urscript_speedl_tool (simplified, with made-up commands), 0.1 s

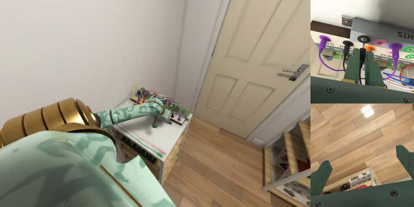R 449 200 -227, 0 100 0, -64 0 77, 110. L 66 545 500, 35 79 50, -82 0 57, 10. Base. Head 50 42. Camera 620, 0 67 74, 100 0 0

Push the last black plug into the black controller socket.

right: speedl(in_tool([0.000, 0.000, 0.000, 0.00, 0.00, 0.00]), a=5)
right: rq_move(0)
left: speedl(in_tool([0.007, -0.004, 0.016, 0.00, 0.00, 0.00]), a=5)
left: rq_move(254)
set_base([0.000, 0.000, 0.00])
set_head([0.00, 0.00])
